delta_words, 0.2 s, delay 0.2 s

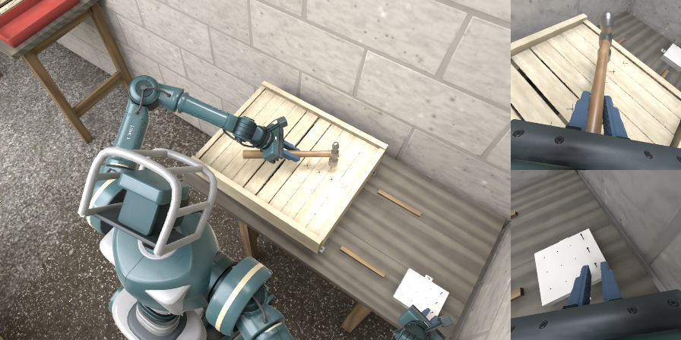R 449 1227 223, 57 69 45, 62 0 -78, 16. L 79 1082 696, 74 67 -2, -3 1 -100, 21. Base. Camera 1287, -4 86 51, 100 5 0

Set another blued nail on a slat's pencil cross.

R right 7 down 13 away 7 tipaway 0 L up 2 tipright 1 close 20
